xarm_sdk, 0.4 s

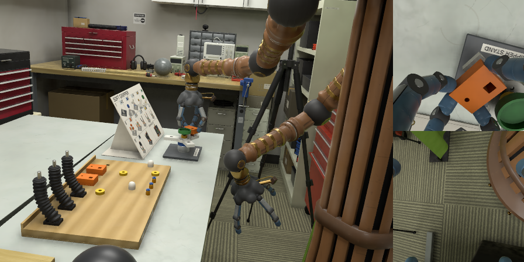R 361 16 620, 5 -52 -85, -13 84 -52, 195, tips 0 -110 179, 109 0 179, 0 109 179, -109 0 179. L 830 84 851, 0 0 -100, -92 -38 0, 56, tips 0 61 179, 18 0 179, 0 -15 178, -42 0 178. Base. Camera -601 907 1311, 82 -50 -28, -50 -86 7
right.set_servo_cartesian([360.5, 16.3, 619.8, -148.8, -1.7, -172.1])
right.set_gripper_position(850)
right.move_thumb(0.0, -109.6, 178.9)
right.move_index(109.4, 0.0, 179.0)
right.move_middle(0.0, 109.4, 179.0)
right.move_ring(-109.4, 0.0, 179.0)
left.set_servo_cartesian([830.4, 84.1, 850.6, -179.9, 0.0, -67.6])
left.set_gripper_position(244)
left.move_thumb(0.0, 60.9, 178.7)
left.move_index(17.5, -0.1, 178.9)
left.move_middle(0.0, -14.7, 178.0)
left.move_ring(-42.1, 0.1, 178.2)
base.move(0.0, 0.0, 0.0)

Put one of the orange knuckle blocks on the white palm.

right.set_servo_cartesian([360.5, 16.2, 619.8, -148.7, -1.7, -172.1])
left.set_servo_cartesian([829.7, 84.2, 840.0, -179.9, 0.0, -67.6])
left.set_gripper_position(180)
left.move_thumb(0.0, 44.5, 174.9)
left.move_index(-4.9, -0.4, 165.4)
left.move_middle(-0.1, 5.0, 166.3)
left.move_ring(-21.2, -0.7, 170.3)
